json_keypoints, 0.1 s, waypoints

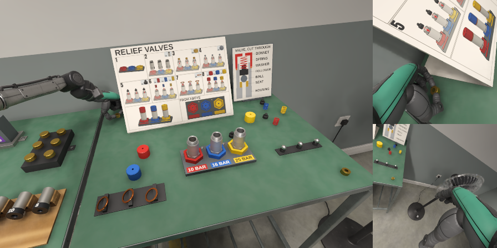R 328 -498 357, 0 1 -100, 100 1 0, 96, tips 15 -12 123, 21 106 124, 4 106 125, -13 107 122, -28 104 102. L 627 492 16, 0 0 -100, -97 26 0, 7, tips 18 -31 106, 18 -61 108, 6 -45 65, -10 -41 58, -22 -41 53. Base. Head 18 30. Camera 154 28 432, 74 26 -62, 30 -95 -5
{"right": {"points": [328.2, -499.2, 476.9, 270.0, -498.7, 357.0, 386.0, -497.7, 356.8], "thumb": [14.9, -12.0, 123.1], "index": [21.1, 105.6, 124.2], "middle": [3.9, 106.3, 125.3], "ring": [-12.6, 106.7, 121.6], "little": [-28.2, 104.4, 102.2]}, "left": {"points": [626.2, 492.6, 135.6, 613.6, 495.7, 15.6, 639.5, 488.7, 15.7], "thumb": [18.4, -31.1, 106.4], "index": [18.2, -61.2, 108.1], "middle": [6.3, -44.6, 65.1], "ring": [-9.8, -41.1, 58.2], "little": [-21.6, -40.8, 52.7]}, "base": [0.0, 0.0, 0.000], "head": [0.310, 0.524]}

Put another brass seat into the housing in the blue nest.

{"right": {"points": [327.4, -498.3, 477.1, 269.2, -498.4, 357.2, 385.2, -498.4, 357.0]}, "left": {"points": [607.2, 494.3, 154.2, 597.8, 496.7, 34.2, 617.1, 491.3, 34.3], "thumb": [18.4, -32.5, 105.0], "index": [19.1, -55.7, 105.6], "middle": [6.3, -44.8, 64.9], "ring": [-9.9, -41.2, 58.0], "little": [-21.3, -41.0, 52.6]}, "base": [-0.1, -0.3, 0.000], "head": [0.299, 0.522]}
